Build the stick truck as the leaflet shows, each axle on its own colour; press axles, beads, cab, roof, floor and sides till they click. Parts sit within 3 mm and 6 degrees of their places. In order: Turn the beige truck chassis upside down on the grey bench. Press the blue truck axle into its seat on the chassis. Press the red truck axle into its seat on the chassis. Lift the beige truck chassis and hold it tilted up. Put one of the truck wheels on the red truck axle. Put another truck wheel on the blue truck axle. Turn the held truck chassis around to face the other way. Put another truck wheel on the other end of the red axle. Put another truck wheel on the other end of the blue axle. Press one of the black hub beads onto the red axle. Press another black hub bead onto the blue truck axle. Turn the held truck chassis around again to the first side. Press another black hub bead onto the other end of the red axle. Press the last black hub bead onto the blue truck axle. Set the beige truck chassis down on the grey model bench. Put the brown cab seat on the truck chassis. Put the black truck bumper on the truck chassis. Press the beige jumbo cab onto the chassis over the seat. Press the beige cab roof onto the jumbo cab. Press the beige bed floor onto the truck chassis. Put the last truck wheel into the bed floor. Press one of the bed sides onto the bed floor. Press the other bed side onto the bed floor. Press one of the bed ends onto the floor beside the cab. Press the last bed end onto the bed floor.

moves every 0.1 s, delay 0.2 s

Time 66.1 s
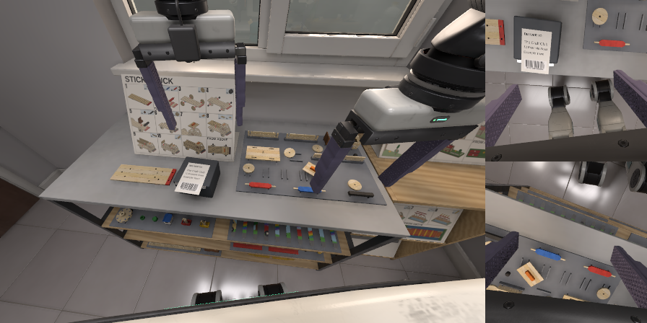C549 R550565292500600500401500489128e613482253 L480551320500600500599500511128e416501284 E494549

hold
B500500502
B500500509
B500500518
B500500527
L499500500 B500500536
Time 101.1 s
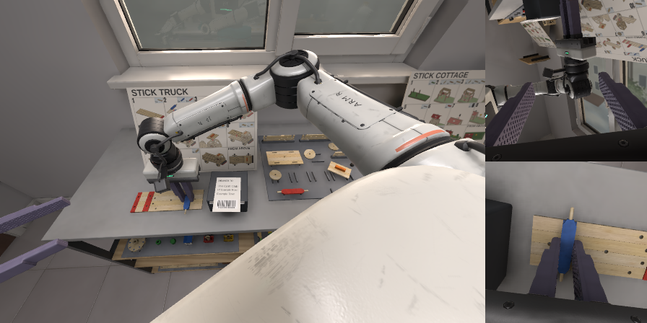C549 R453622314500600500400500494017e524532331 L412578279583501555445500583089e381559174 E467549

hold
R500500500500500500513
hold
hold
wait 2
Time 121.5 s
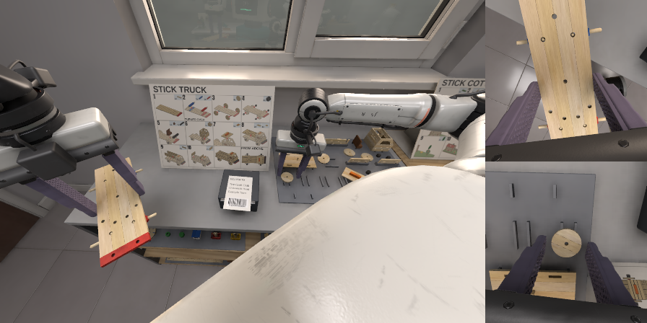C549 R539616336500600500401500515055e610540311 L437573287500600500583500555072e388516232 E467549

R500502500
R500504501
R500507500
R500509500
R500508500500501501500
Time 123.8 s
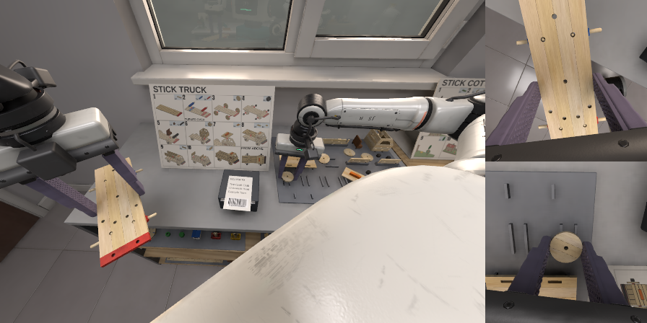C549 R539618336500600500401500516043e610541311 L437573287500600500583500555072e388516232 E467549

R488471492495504506500
R478477486492507510500
R465481478488510515500
R456483471483513520500
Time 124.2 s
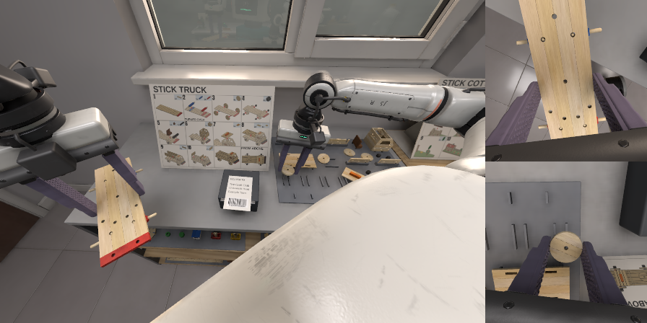C549 R536606333493600496402494521043e611539310 L437573287500600500583500555072e388517232 E467549

R451482467480514522500
R449481466478514522500
R448479466476514522500
R448478466474513522500
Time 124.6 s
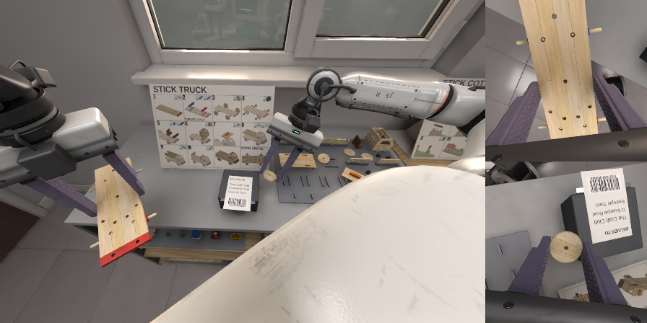C549 R516598320463590475413476543043e611538310 L437573287500600500583500555072e388517232 E467549

R449477467473512521500
R450477467472510520500e492510508
R450476467471508519500
R451475469471508518500
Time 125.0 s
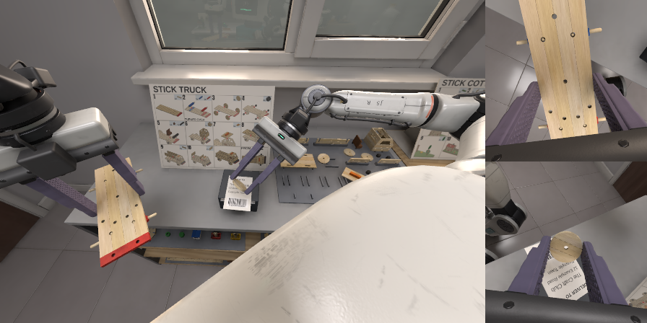C549 R494588305433559455431474568043e610541311 L437573287500600500583500555072e388516232 E467549

R455478471472506516500
R460480474475504515500
R466484478481502511500
R471489481487501508500
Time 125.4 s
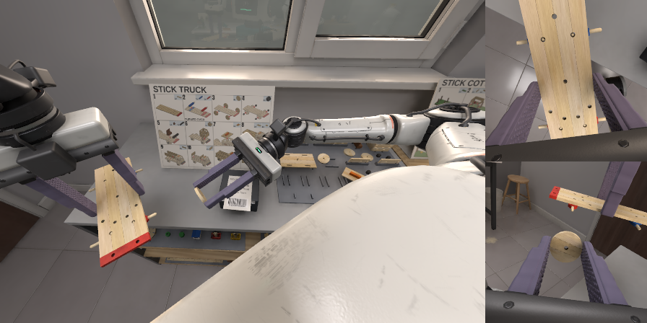C549 R474578292419518445443491581043e603550316 L437573287500600500583500555072e388516232 E467549

R477494484493501504500
R482498488497501501500
R488500491
R493501495
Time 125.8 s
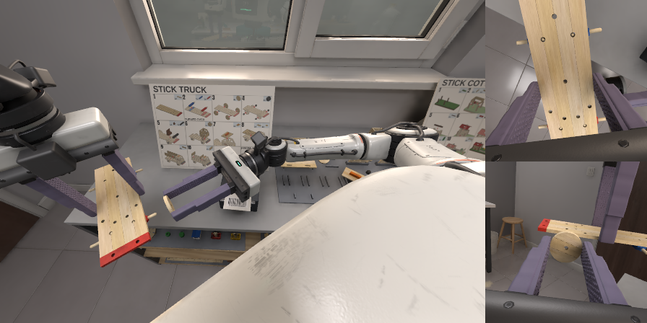C549 R462574284417501444444500583043e594563318 L437573287500600500583500555072e388516232 E467549

R496500498
hold
hold
hold
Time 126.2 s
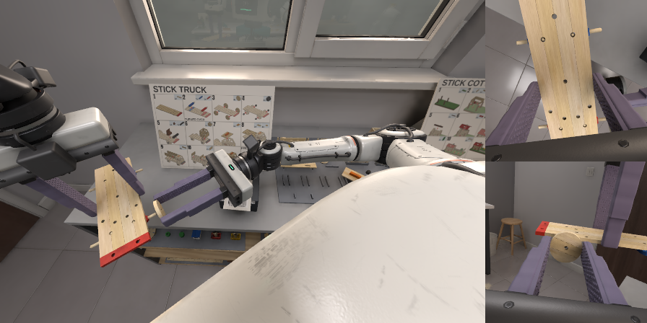C549 R459574282417501445445500583043e590565320 L437573287500600500583500555072e388516232 E467549

R501501500
R501502500500500501500
R500501499
R498500499
R497500498
R496500498
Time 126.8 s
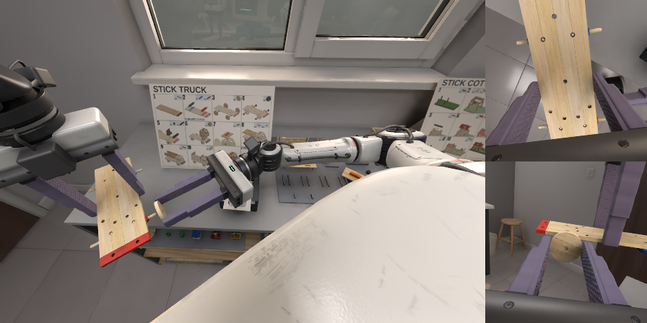C549 R459574282417500445445500583043e590566319 L437573287500600500583500555072e388516232 E467549

R496500497
R496500497
R496500497
R496500498
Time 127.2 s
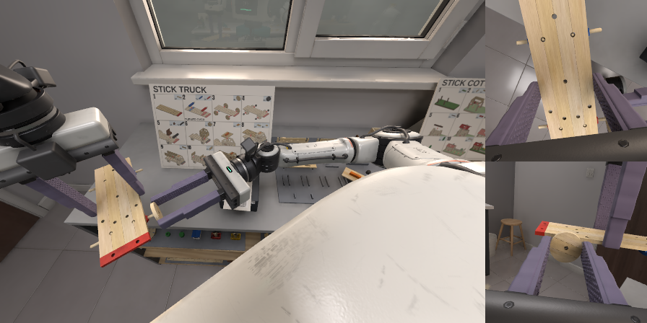C549 R458574281417500445445500583043e589567320 L437573287500600500583500555072e388516232 E467549

R496500498
R496500497
hold
R499500499
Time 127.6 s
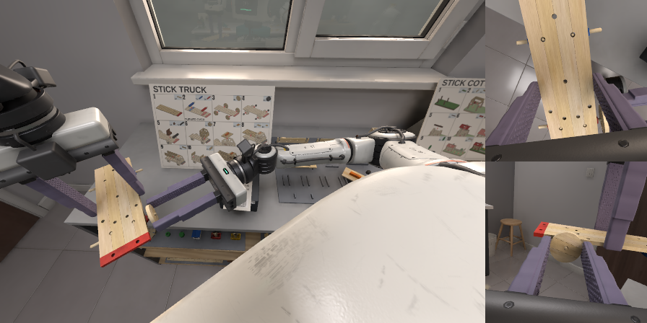C549 R456574280417500445445500583043e587568320 L437573287500600500583500555072e388516232 E467549

hold
hold
R500500500500500500510
hold
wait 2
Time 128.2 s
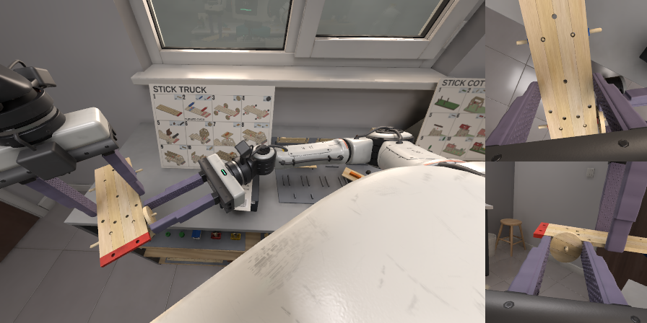C549 R455574279417500445445500583043e586568321 L437573287500600500583500555072e388516232 E467549

R501500501
R505500504
R512500508
R522500514e521487494
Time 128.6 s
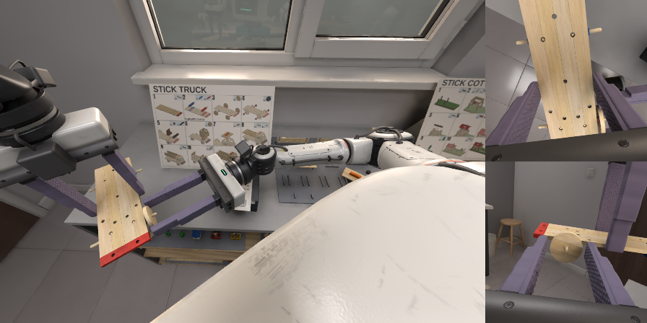C549 R455574279417500445445500583053e586568320 L437573287500600500583500555072e388516232 E467549

R531501520501500499500
R536504524504501497500
R539508524507501494500
R542512526512502489500
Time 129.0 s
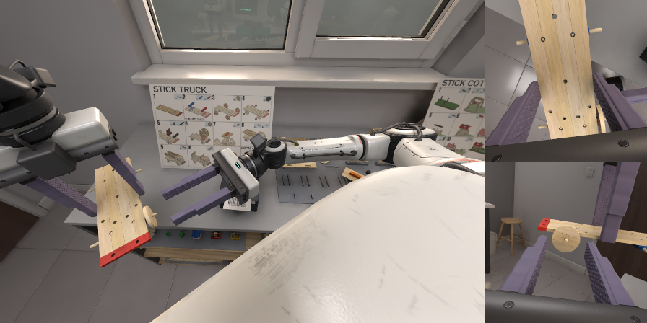C549 R464574286416501445445499584053e595562318 L437573287500600500583500555072e388516232 E467549

R545517528516502485500
R549520530519502483500
R552522532520502481500
R554522534520501480500
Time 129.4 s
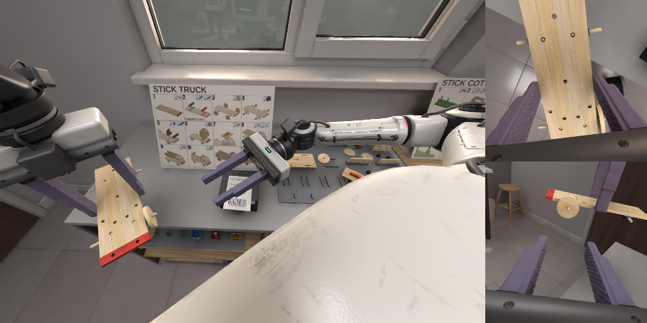C549 R483580297417523450447493585053e609545311 L437573287500600500583500555072e388517232 E467549

R555521535520500480503
R556521535520500479500
R557520535520499479500
R557520535520499479500
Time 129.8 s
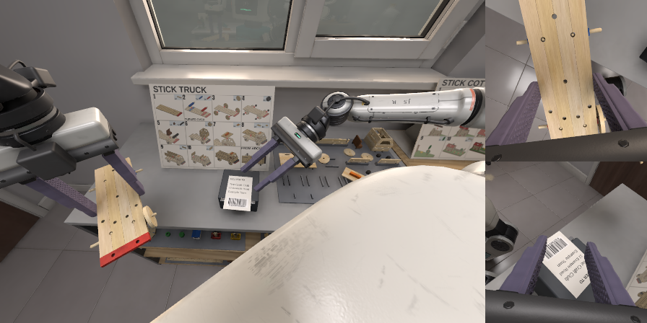C549 R506589312428559464445483582053e618529300 L437573287500600500583500555072e388517232 E467549

R557520536519499478500e505487486
R558519536518498477500e503490490
R559518537518498477500
R559517536518497476500
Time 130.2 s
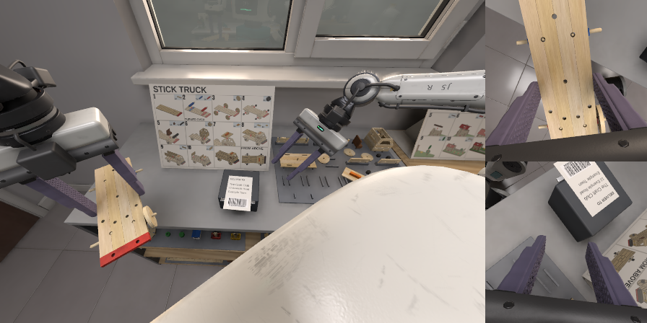C549 R531597328451586486438477575056e621520292 L437573287500600500583500555072e388517232 E467549

R558516536517497476500
R557515536516498477500
R555513534515498477500
R546512528512498480500
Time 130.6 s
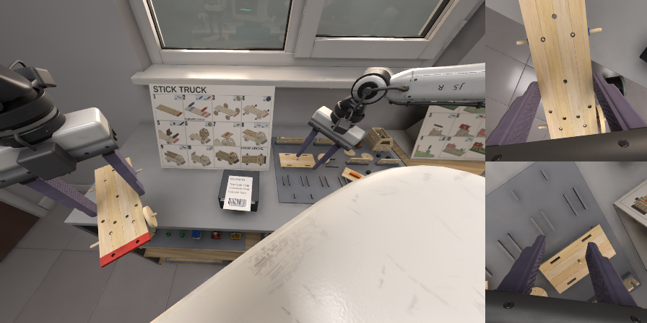C549 R557605344483598509428482567056e621515290 L437573287500600500583500555072e388517232 E467549

R535511522509498485500
R523514516506499491500
R512516511503500495500
R505513506
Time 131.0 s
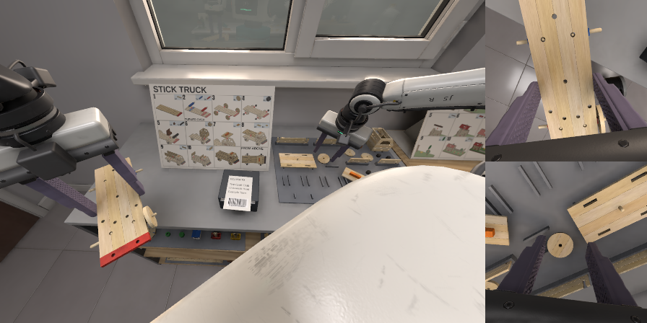C549 R577610356510596526422491562056e620514292 L437573287500600500583500555072e388516232 E467549

R502509503
hold
hold
R500500500
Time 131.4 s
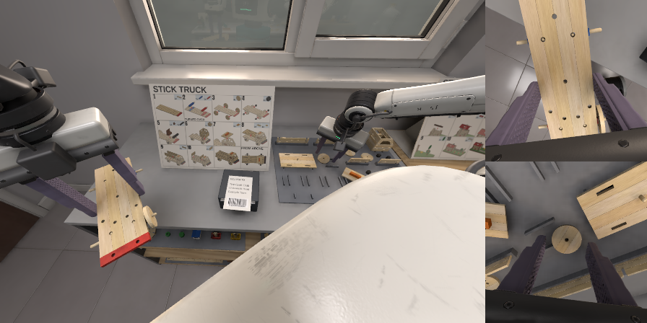C549 R580616359515595529422493562056e619517295 L437573287500600500583500555072e388516232 E467549

hold
hold
R500502501
R501504501
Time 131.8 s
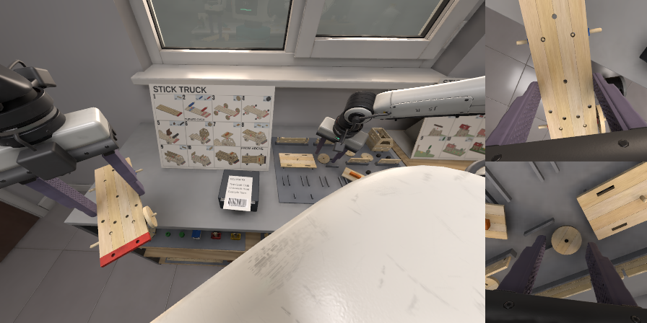C549 R580616359514595529422493562056e619517295 L437573287500600500583500555072e388517232 E467549

R501507502
R501509503
R501508502
R501505501
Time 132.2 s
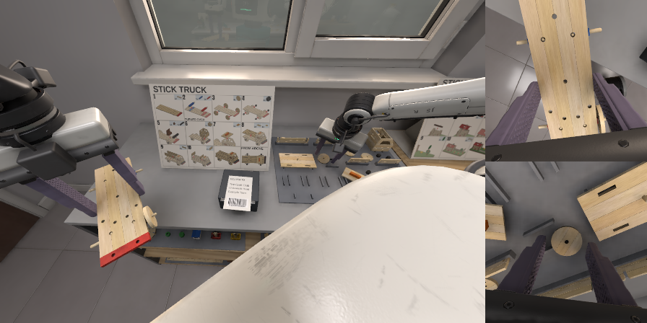C549 R581618360514595529422493562056e619518295 L437573287500600500583500555072e388517232 E467549

hold
R500501500
R500500500500499500460
R500500500500499500460
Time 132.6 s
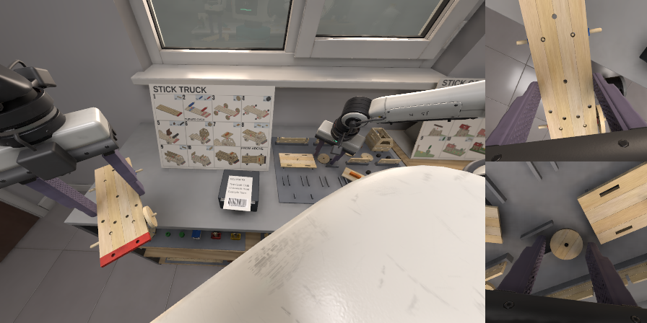C549 R581620361514595529422493562056e619519296 L437573287500600500583500555072e388517232 E467549

R500500500500500500460
hold
R500500500500500500460
R500500500500500500490
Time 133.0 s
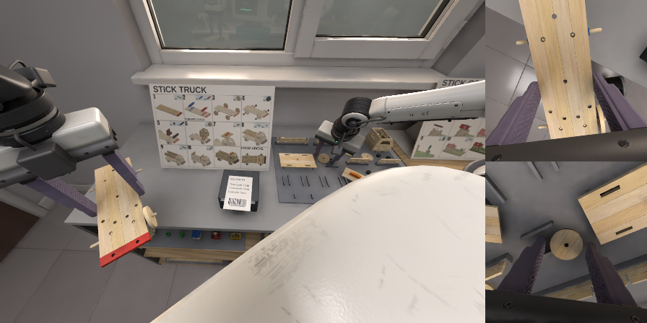C549 R581620361514595529421493561052e619519296 L437573287500600500583500555072e388517232 E467549

R501500500500500500490
R500500500500500500490
R500500500
hold
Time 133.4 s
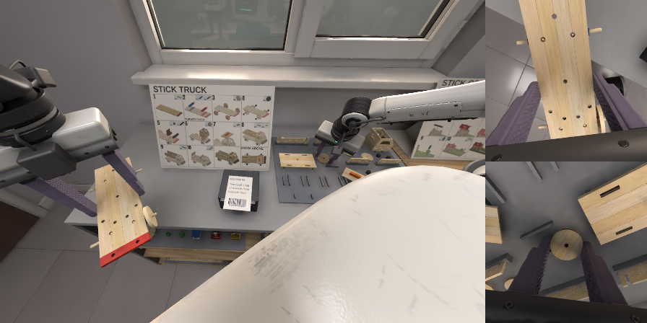C549 R581620361514595529421493561043e619519296 L437573287500600500583500555072e388517232 E467549

hold
hold
hold
hold
